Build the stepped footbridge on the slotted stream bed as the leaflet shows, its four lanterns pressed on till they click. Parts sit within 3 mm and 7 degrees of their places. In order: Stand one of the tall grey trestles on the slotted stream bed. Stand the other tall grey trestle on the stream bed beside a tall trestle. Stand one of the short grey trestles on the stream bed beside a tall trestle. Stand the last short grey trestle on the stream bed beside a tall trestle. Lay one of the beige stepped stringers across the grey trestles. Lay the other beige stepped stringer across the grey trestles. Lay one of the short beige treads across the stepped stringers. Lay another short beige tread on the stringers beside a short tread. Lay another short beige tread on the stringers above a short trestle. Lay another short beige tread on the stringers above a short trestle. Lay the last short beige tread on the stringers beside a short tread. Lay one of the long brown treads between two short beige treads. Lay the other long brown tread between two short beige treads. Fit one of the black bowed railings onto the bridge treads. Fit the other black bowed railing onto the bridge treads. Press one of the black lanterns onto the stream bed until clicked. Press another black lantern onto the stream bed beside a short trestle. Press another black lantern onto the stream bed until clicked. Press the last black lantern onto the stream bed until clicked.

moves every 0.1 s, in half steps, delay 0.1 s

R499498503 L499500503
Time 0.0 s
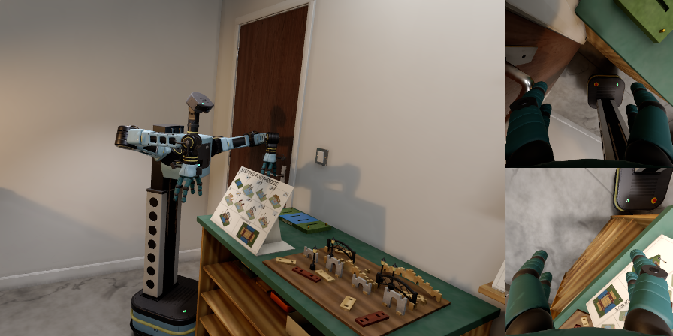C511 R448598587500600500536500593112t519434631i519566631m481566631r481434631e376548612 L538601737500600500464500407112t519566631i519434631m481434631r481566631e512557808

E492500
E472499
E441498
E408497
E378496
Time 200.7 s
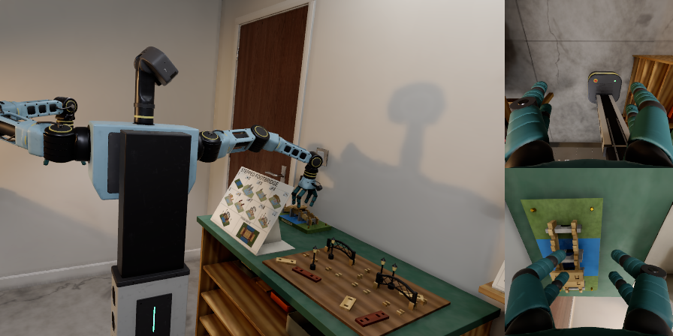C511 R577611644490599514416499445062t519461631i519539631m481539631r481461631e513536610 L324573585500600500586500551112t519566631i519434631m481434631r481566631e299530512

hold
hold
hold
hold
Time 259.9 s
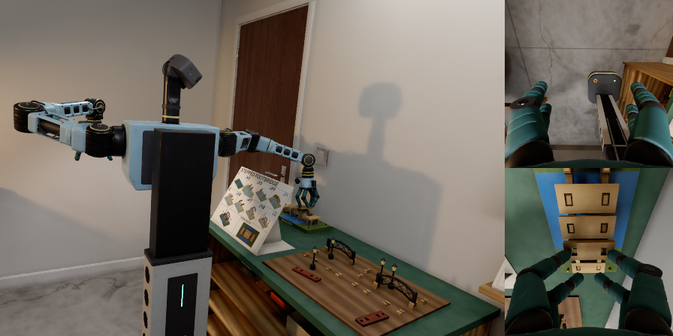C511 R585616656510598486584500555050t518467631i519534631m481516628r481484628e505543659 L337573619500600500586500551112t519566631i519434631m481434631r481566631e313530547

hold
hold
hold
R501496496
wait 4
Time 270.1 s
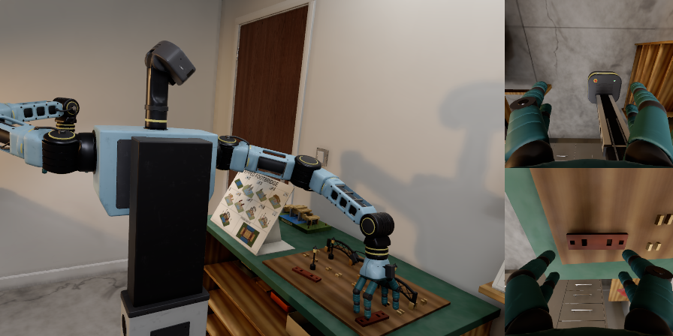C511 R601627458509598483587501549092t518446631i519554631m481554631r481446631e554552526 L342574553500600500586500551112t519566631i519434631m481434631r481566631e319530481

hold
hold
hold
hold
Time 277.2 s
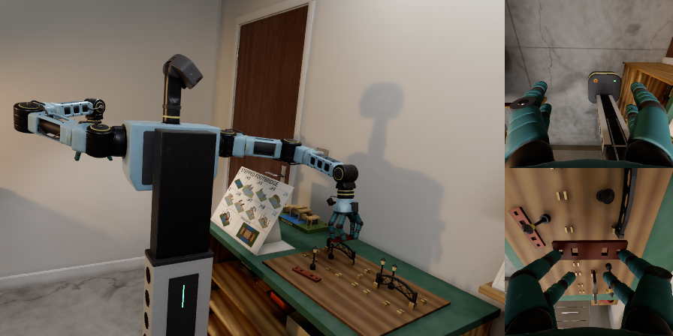C511 R599606542510598484586499550078t518454631i519549631m481529631r481472631e548545612 L338573618500600500586500552112t519566631i519434631m481434631r481566631e314530546

R486490643
R486500643502498501500
R486504643500498503500
R483504643500496503500
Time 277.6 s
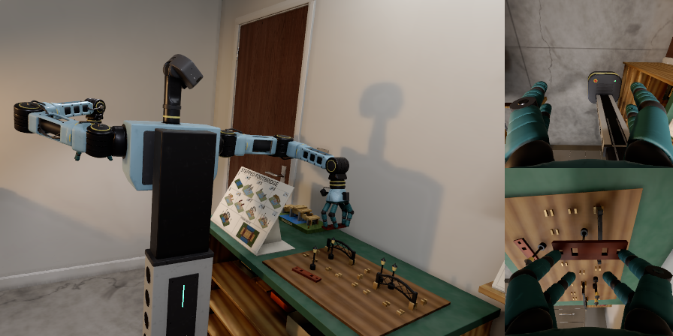C511 R597605565511598484586499551078t518454631i519549631m481529631r481472631e540543631 L338573618500600500586500552112t519566631i519434631m481434631r481566631e314530546

R483504643
R483504643
R484504642502498501500
R487504641
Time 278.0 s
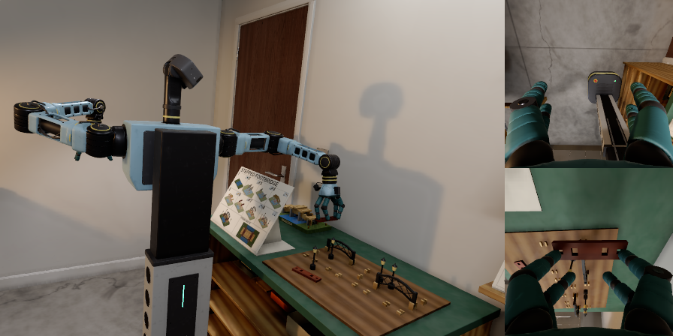C511 R594606589510598484585500552078t518454631i519549631m481529631r481472631e529541644 L338573619500600500586500552112t519566631i519434631m481434631r481566631e314530546

R487504641
R487504641502496501500e436500548
R485504640
R485504640
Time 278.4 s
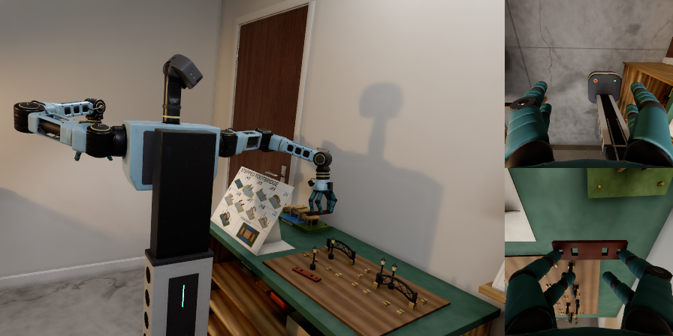C511 R592607612510598484584500554078t518454631i519549631m481529631r481472631e518540653 L338573618500600500586500552112t519566631i519434631m481434631r481566631e314530546

R485506640
R485506640501498498500
R486510633
R487516621503496500500
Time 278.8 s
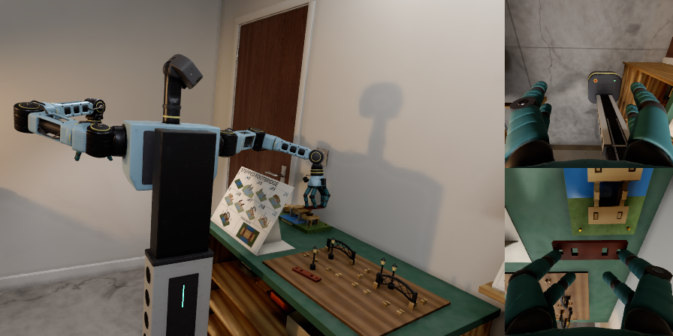C511 R590608638511598484584500555078t518454631i519549631m481529631r481472631e510541657 L338573618500600500586500552112t519566631i519434631m481434631r481566631e314530546

R489528593
R493540564
R497540535
R499536514
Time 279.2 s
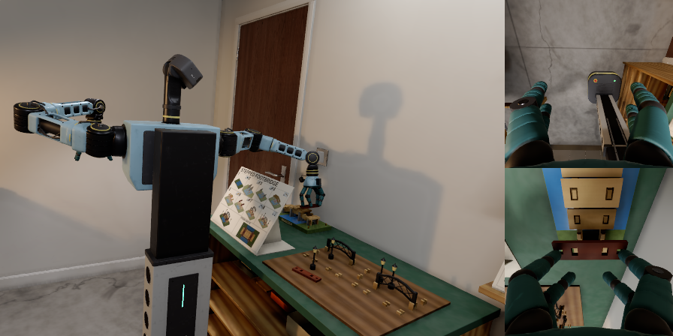C511 R589614649510598484583500555078t518454631i519549631m481529631r481472631e508543658 L338573618500600500586500552112t519566631i519434631m481434631r481566631e314530546

R498526503
R498520499500500500500
hold
R500506497
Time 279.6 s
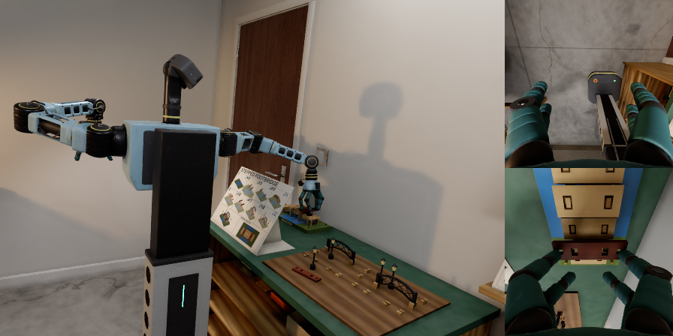C511 R589618649510598484583500555078t518454631i519549631m481529631r481472631e509544658 L338573618500600500586500552112t519566631i519434631m481434631r481566631e314530546

hold
hold
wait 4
R499496494
hold
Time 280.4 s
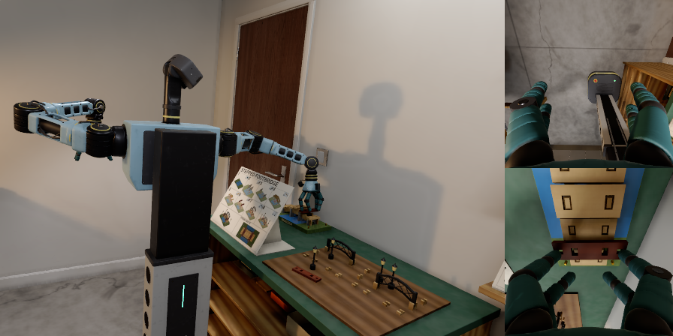C511 R589618649510598484583500555078t518454631i519549631m481529631r481472631e509544658 L338573618500600500586500552112t519566631i519434631m481434631r481566631e314530546

hold
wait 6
R500500497
R500504497498500499500
R499508494
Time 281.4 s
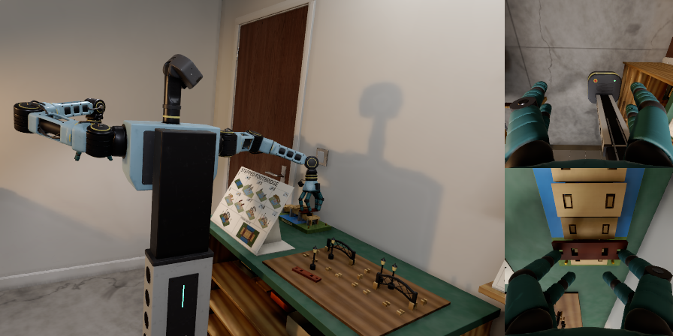C511 R589618649510598484583500555078t518454631i519549631m481529631r481472631e509544658 L338573618500600500586500552112t519566631i519434631m481434631r481566631e314530546

R499510494497500498500
R498512496
R500514497
R498514499
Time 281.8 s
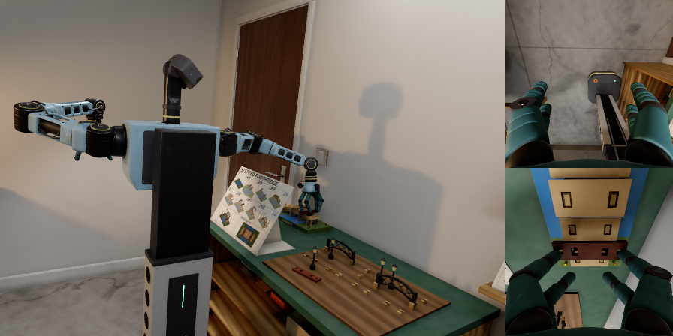C511 R588620649511598483583500555078t518454631i519549631m481529631r481472631e509545658 L338573618500600500586500552112t519566631i519434631m481434631r481566631e314530546

R500512497
R500510497
hold
R500504497
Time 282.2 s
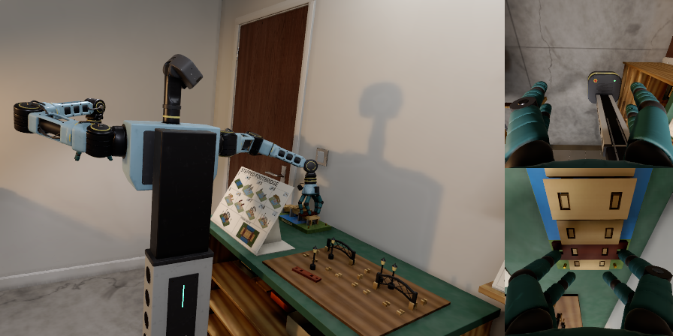C511 R589622649512598483583500555078t518454631i519549631m481529631r481472631e509546657 L338573618500600500586500552112t519566631i519434631m481434631r481566631e314530546

hold
hold
R500500497
hold
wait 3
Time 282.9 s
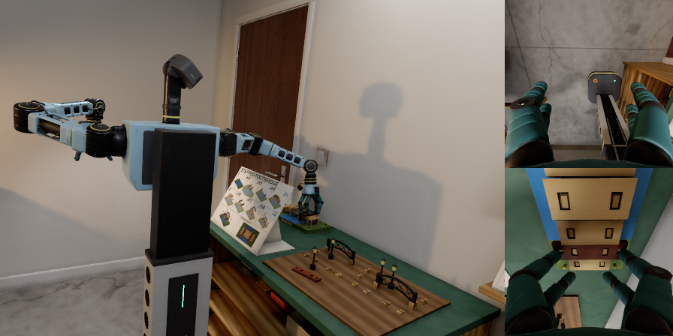C511 R589622649511598483583500555078t518454631i519549631m481529631r481472631e509546657 L338573618500600500586500552112t519566631i519434631m481434631r481566631e314530546

R500498497
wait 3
Rt500512500m500501500r500499500
Rt500506501i500488501m500508501r500492501
Rt500497501i500499501m500519501r500481501
Rt500492500i500505500m500523500r500476500
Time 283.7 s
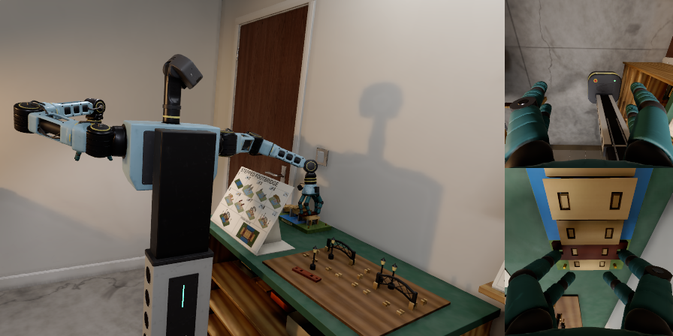C511 R589622649511598483583500555079t518454631i519549631m481533631r481468631e509546657 L338573618500600500586500552112t519566631i519434631m481434631r481566631e314530546

Rt500492500i500506500m500518499
Rt500492499i500507500
hold
Rt500499500i500504500
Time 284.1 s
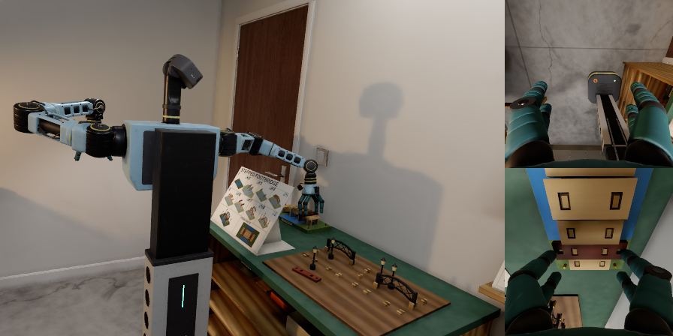C511 R588622649511598483583500555093t518445631i519554631m481553631r481447631e509546657 L338573618500600500586500552112t519566631i519434631m481434631r481566631e314530546

R500492497t500501500
R500472493500498500500t500502500i500499500
R501454481500492500500
R503448458500480500500i500498500
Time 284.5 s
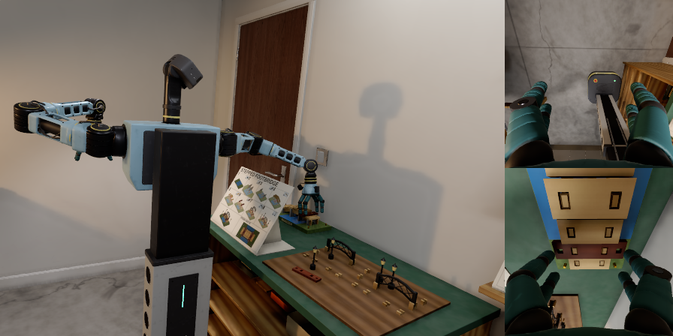C511 R589620648512598483583500556094t518446631i519556631m481554631r481446631e509545658 L338573619500600500586500552112t519566631i519434631m481434631r481566631e314530546

R505456435500468500500
R508470414500458500500
R510484404500454500500
R510492401500452500500
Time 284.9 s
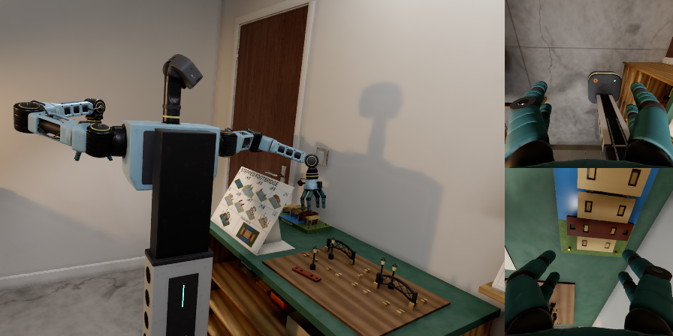C511 R590614639515598485572500570092t518446631i519555631m481554631r481446631e509541658 L337573618500600500586500552112t519566631i519434631m481434631r481566631e314530546

R511494399500450500500
R509494398499450502500
R507494399499448502500
R505494397499448502500
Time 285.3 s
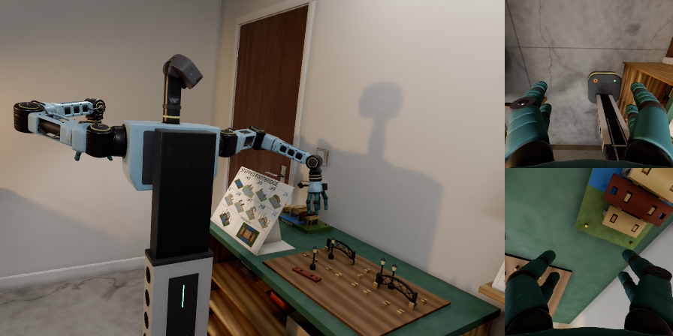C511 R592613621518598491547500588092t518446631i519554631m481554631r481446631e515538655 L338573618500600500586500552112t519566631i519434631m481434631r481566631e314530546

R504496399500450500500
R504496399500450500500
R501496400500450500500
R499494398498448499500
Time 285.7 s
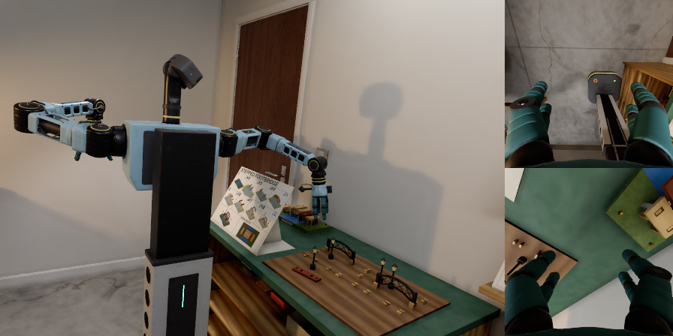C511 R592612607519598496524500597092t518446631i519554631m481554631r481446631e522538650 L338573618500600500586500552112t519566631i519434631m481434631r481566631e314530546

R498494400500448500500
R497494399498450499500
R495494398500450500500
R492494398500450500500
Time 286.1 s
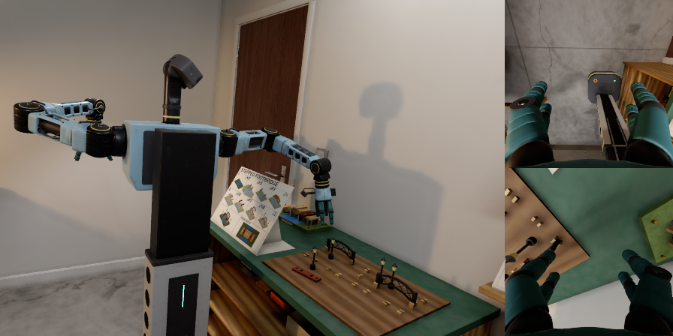C511 R592612591520598501495500600092t518446631i519554631m481554631r481446631e531539642 L338573618500600500586500552112t519566631i519434631m481434631r481566631e314530546

R491496400500448500500
R488496400499448502500
R487496399498450499500
R487496399498450499500
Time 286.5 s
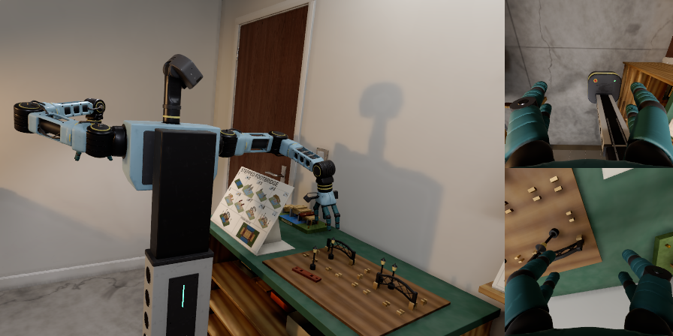C511 R591611575518598507467500594092t518446631i519554631m481554631r481446631e540542632 L338573618500600500586500552112t519566631i519434631m481434631r481566631e314530546

R487498399498450499500
R487506402500452500500
R487518412500456500500
R488536427500464500500
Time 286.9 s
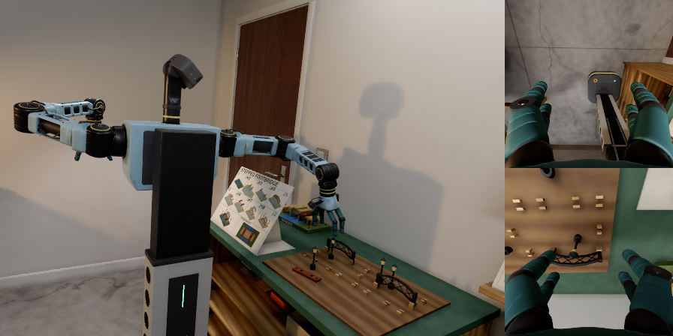C511 R589611560516598511442500581092t518446631i519554631m481554631r481446631e546545618 L338573618500600500586500552112t519566631i519434631m481434631r481566631e314530546

R491546447500472500500
R495544469
R497534483498492499500
R497520493
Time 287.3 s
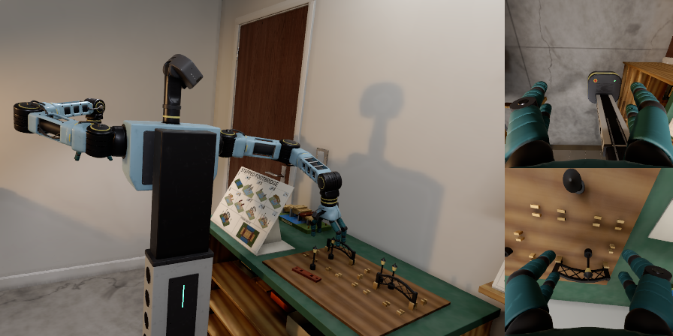C511 R587618551513598514430499572092t518446631i519554631m481554631r481446631e548548611 L338573618500600500586500552112t519566631i519434631m481434631r481566631e314530546

hold
hold
hold
hold
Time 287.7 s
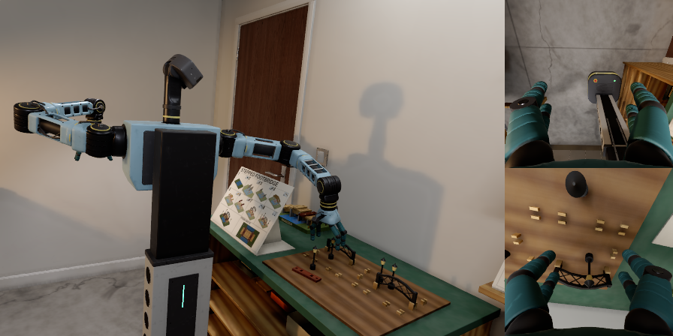C511 R587620551514598513430500571092t518446631i519554631m481554631r481446631e548548611 L338573618500600500586500552112t519566631i519434631m481434631r481566631e314530546

R501500498
B499502500
B495510500
B489524500
B483539500
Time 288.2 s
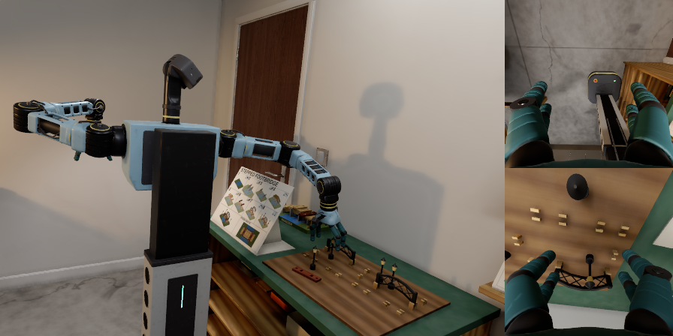C511 R586620549513598513430500571092t518446631i519554631m481554631r481446631e546548607 L336573616499600499586501552112t519566631i519434631m481434631r481566631e312530542

B478549500
B476552500
B478549500
B482540500
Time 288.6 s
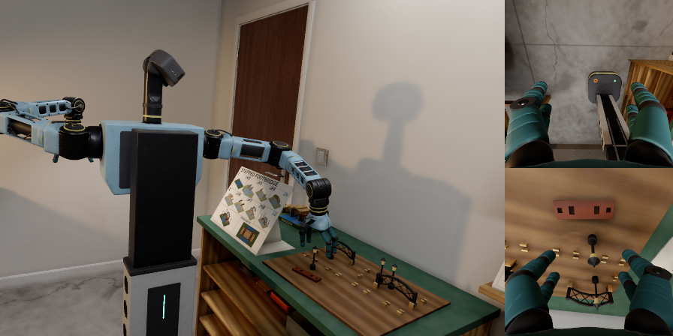C511 R570619526514598514430500571092t518446631i519554631m481554631r481446631e533548589 L320573593500600500586499552112t519566631i519434631m481434631r481566631e299530524

B488526499
B495511499
hold
hold
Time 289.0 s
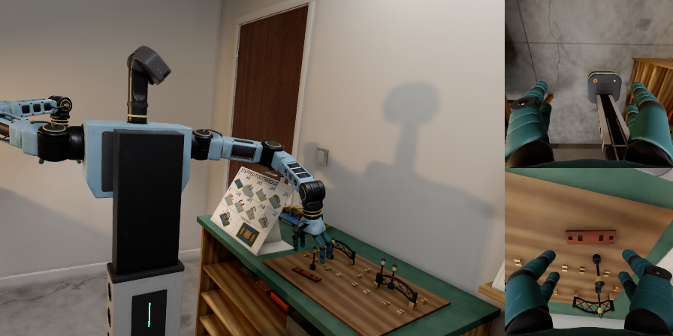C511 R568620522514598514430500571092t518446631i519554631m481554631r481446631e529548582 L318573589500600500586500552112t519566631i519434631m481434631r481566631e295530519

hold
hold
hold
hold
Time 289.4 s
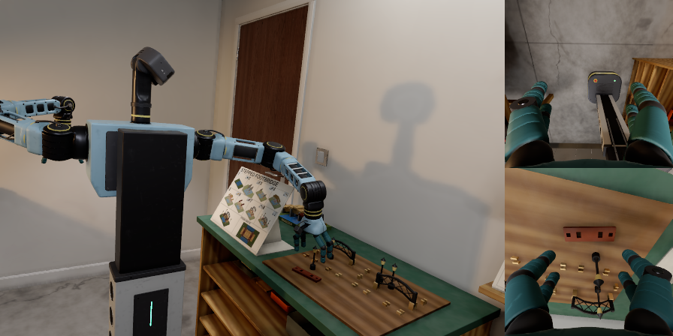C511 R568620523514598513430500572092t518446631i519554631m481554631r481446631e529548582 L318573590500600500586500552112t519566631i519434631m481434631r481566631e295530519

hold
hold
R500518500
R500536500
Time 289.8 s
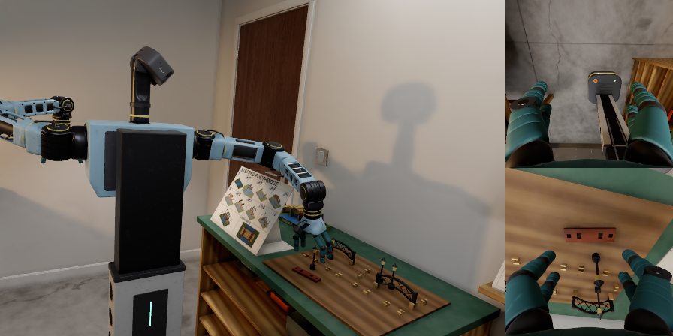C511 R568620523514598513430500572092t518446631i519554631m481554631r481446631e529548582 L318573590500600500586500552112t519566631i519434631m481434631r481566631e295530519

R497556500
R497564500
R497562500
R498552499
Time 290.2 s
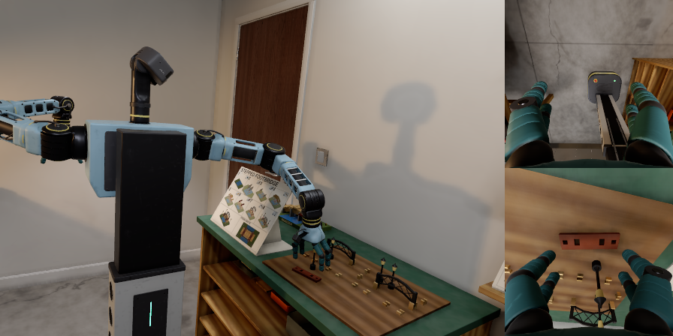C511 R568631523514598513430500571092t518446631i519554631m481554631r481446631e529550580 L318573590500600500586500552112t519566631i519434631m481434631r481566631e295530519

R500538500
R500524500
R498512499
R498506499
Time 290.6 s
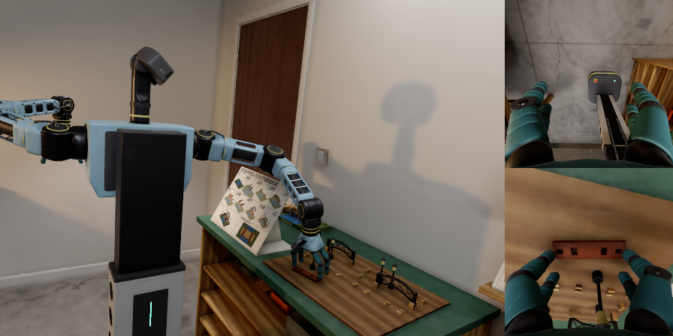C511 R568635523514598513430500571092t518446631i519554631m481554631r481446631e529552579 L318573590500600500586500552112t519566631i519434631m481434631r481566631e295530519

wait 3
Ri500499500
Rt500507500i500494500m500493500r500506500
Rt500513500i500488500m500487500r500512500
Rt500513500i500488500m500487500r500512500
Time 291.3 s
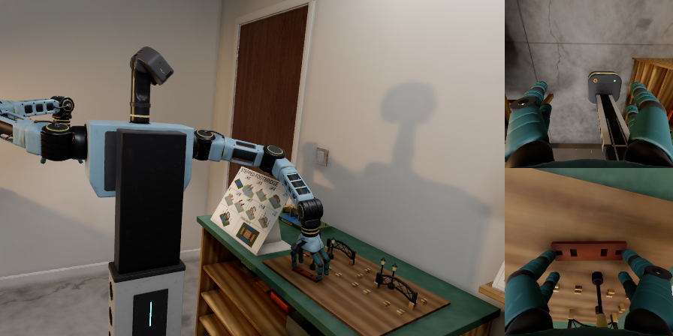C511 R568635523514598513430500572083t518452631i519551631m481548631r481451631e529552579 L318573590500600500586500552112t519566631i519434631m481434631r481566631e295530519

Rt500506500i500488500m500495500r500511500
Rt500499500i500499500m500495500r500505500
Rt500502500i500498500m500498500r500501500
Rt500507501i500491501m500491500r500506500
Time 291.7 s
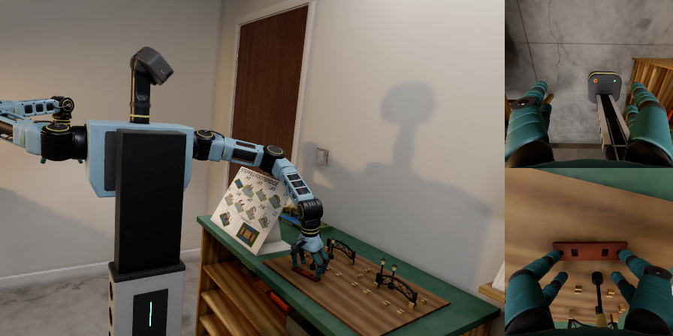C511 R568635523514598513430500572079t518454631i519549631m481541631r481460631e529552579 L318573590500600500586500552112t519566631i519434631m481434631r481566631e295530519

Rt500512500i500484500m500486499r500513499
R500498497t500514500i500480500m500483498r500516498
R497490498
R492480494m500494499r500506499
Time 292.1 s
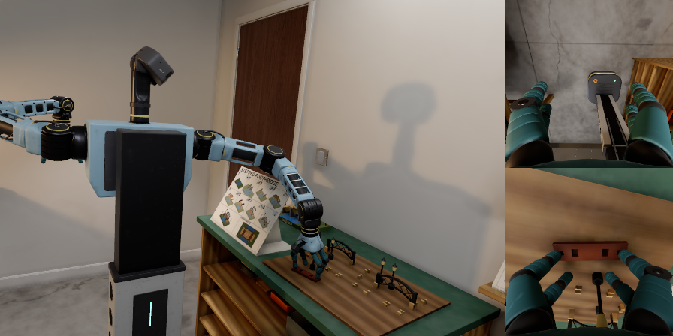C511 R568635523514598513430500572078t518454631i519549631m481527630r481472630e529552579 L318573590500600500586500552112t519566631i519434631m481434631r481566631e295530519

R473472483
R454470472
R440472464
R440474464
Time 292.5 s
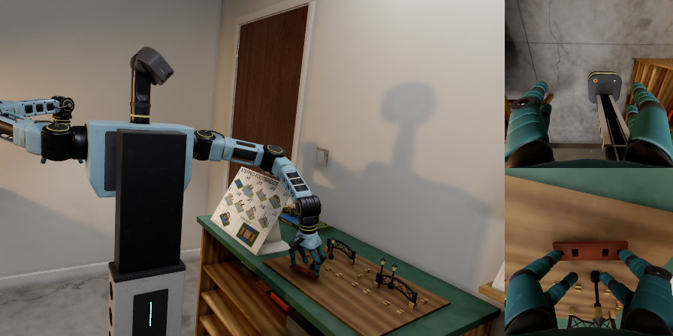C511 R563631520514598513430501572078t518455631i519549631m481524629r481476630e529551580 L318573590500600500586500552112t519566631i519434631m481434631r481566631e295530519

R451480469
R466486478
R479492488
hold
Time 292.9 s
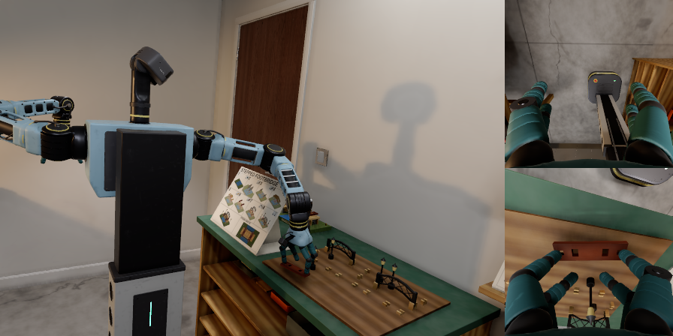C511 R556628516514598513430501572078t518455631i519549631m481524629r481476630e529551579 L318573590500600500586500552112t519566631i519434631m481434631r481566631e295530519

hold
hold
R500500497
hold
hold
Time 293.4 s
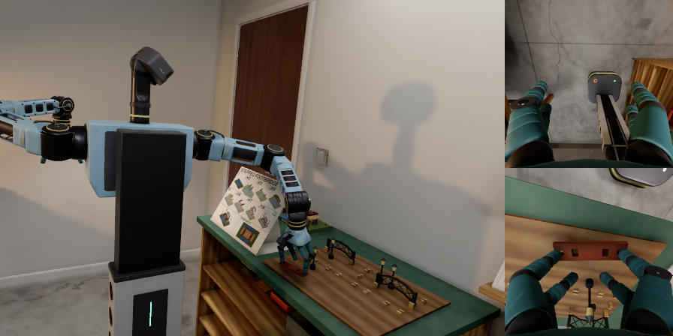C511 R555628515514598513430500572078t518455631i519549631m481524629r481476630e529551578 L318573590500600500586500552112t519566631i519434631m481434631r481566631e295530519

hold
hold
hold
R499500502
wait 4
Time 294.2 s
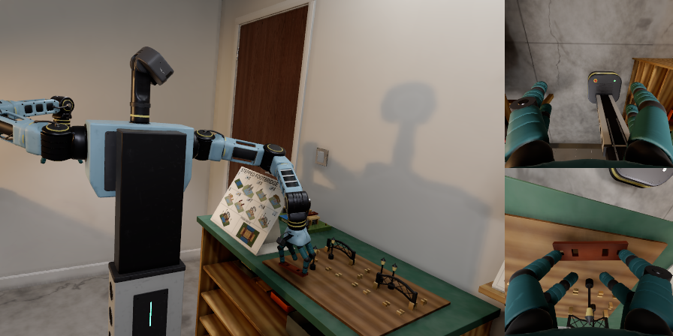C511 R555628516514598513430500572078t518455631i519549631m481524629r481476630e529551579 L318573590500600500586500552112t519566631i519434631m481434631r481566631e295530519

B498497500
B491488500
R501502498 B482475500
B474463500
B469455500
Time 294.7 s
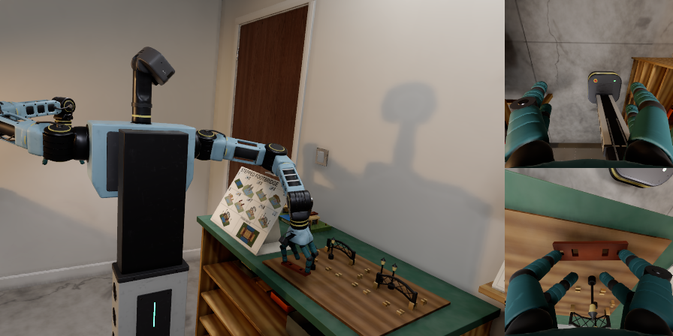C511 R561627515515598513430501572078t518455631i519549631m481524629r481476630e540551578 L324574590501600500586499552112t519566631i519434631m481434631r481566631e305530518

B466452500
B467454500
R496496499 B472461500
R492494497500500500500 B480471500
